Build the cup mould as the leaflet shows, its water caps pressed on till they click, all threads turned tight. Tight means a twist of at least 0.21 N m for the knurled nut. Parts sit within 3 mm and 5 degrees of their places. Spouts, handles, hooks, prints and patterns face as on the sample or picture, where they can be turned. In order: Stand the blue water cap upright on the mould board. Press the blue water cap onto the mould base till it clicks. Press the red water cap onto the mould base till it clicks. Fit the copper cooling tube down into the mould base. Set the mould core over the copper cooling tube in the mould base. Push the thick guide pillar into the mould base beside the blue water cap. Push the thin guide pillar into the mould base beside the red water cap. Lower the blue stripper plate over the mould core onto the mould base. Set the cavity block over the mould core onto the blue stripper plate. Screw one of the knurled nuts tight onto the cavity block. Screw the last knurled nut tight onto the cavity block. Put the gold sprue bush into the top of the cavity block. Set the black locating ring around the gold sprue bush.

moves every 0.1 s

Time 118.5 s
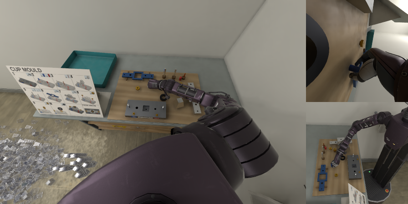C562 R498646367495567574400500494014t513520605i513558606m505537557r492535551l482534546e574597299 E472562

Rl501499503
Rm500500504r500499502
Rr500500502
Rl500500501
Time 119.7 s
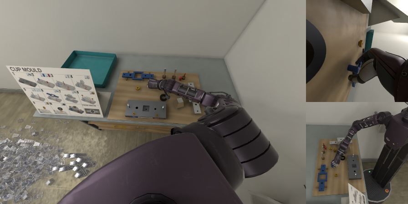C562 R498644366495567574400500494023t513515605i513564606m505537562r492534555l482533550e575596298 E472562

R500480489
R500482490
R500486493
R500493496
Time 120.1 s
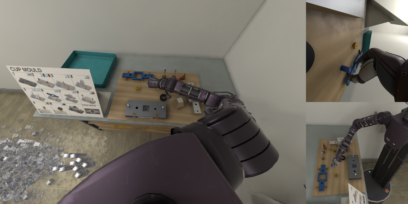C562 R498638363495567574400500494023t513515605i513564606m505537562r492534555l482533550e578594297 E472562

R499497498
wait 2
Rt500499500i500501500m500500501
Rt500494501i501507501m499501510
Rt500485501i504517501m499511528
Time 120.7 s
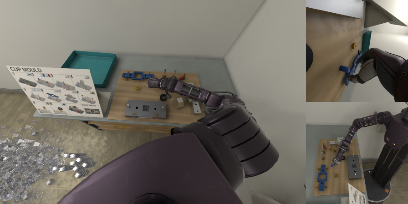C562 R498637362495567574400500494025t513514605i513566606m505536564r492534555l482533550e578594297 E472562

Rt500479499i506521499m499535540
Rt500480497i505517497m499547532
Ri504510497m501542516
Ri502505499m501526503
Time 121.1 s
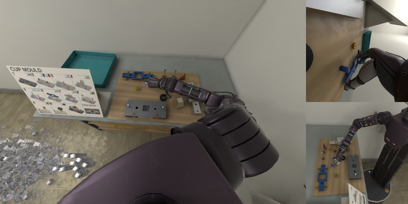C562 R498637362495567574400500494073t513493604i518586605m504572605r492534555l482533550e578594297 E472562

hold
hold
hold
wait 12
Rt500502501i500498501m500499500
